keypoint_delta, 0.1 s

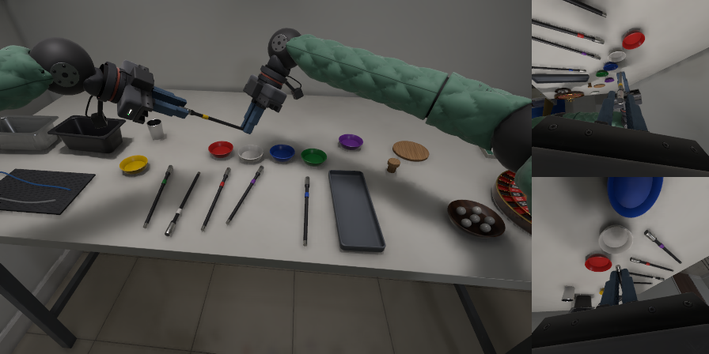R -47 368 646, -46 84 -29, 52 0 -85, 7. L -181 273 563, 71 55 43, -26 -36 89, 20. Camera 461, 0 64 77, 100 0 0

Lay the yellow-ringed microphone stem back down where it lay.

R500500500503500494496500506 L500500500508491498492508504
